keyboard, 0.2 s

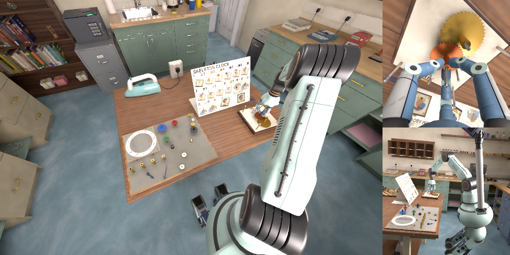R 447 607 541, 1 100 -1, -92 1 -40, 7, tips 0 -12 146, 12 6 146, -9 5 146. Base. Head -24 55. Camera 679, 0 82 57, 100 0 0

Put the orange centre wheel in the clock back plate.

> a1 r1 s1 q1 x7 thumb 0 -6 3 index 8 5 6 middle -7 3 5
